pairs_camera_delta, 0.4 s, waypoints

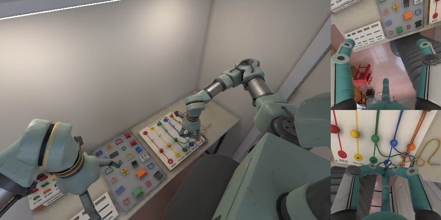R 128 137 808, 1 69 73, 93 -28 25, 2, tips 0 -13 133, 3 4 133, -9 5 132. L -204 222 433, 1 69 73, 62 -57 54, 142, tips 0 82 147, 71 -41 147, -71 -41 147. Base. Camera 1537, -1 -69 -73

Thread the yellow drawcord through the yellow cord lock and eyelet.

R: position x=-79 y=+67 z=-39 rotation rx=-0.2 ry=-0.2 rz=+0.2 grip=-2 thumb thumb_x=+0 thumb_y=+4 thumb_z=-2 index index_x=-4 index_y=-4 index_z=-4 middle middle_x=+4 middle_y=-2 middle_z=-2 | L: position x=+0 y=+0 z=+0 rotation rx=+0.0 ry=+0.1 rz=+0.0 | base forward=+0 left=+0 turn_left=+0.0
